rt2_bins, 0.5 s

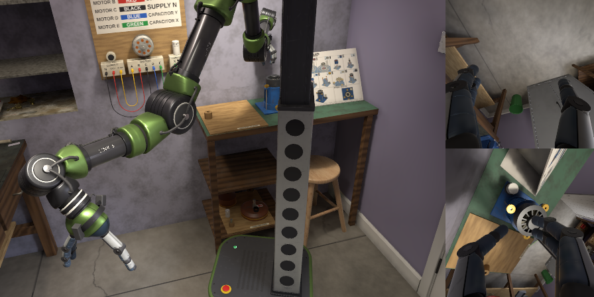R 39 -713 250, -29 13 -95, -85 42 31, 38, tips 0 -28 145, 12 28 147, -12 27 146. L 297 723 210, 0 0 -100, -100 0 0, 126, tips 0 75 145, 12 -74 147, -12 -74 147. Base. Camera -110 1236 806, 19 -85 -49, -98 -19 -5

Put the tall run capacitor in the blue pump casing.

0 189 192 142 129 126 137 178 128 128 128 128 128 128 128 128 128 128 128 128 128 128 128 0 128 128 128 128 128 128 128 128 128 128 128 128
